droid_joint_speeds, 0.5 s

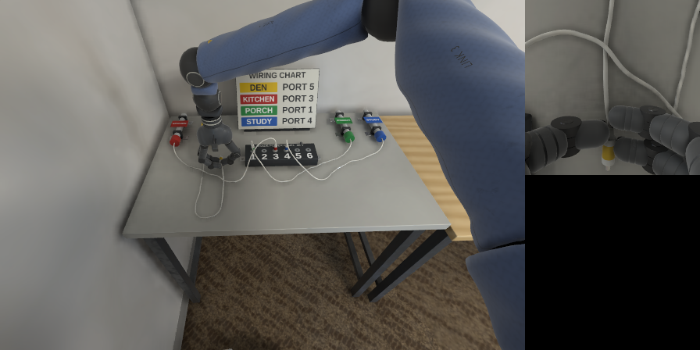R joints 105 0 -114 89 -67 15 80, 734 191 27, 1 0 -100, -16 99 0, 1, tips 0 -14 158, 15 6 160, -15 12 160. Torso joints 646. Camera 137 3 621, 68 4 -73, 6 -100 0

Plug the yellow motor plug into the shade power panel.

[0.00, 0.04, 0.04, 0.01, 0.00, 0.03, 0.04, 1.00, 0.000, 0.000, 0.000, 0.000, 0.000, 0.000, 0.000, 0.000, 0.000, 0.000]
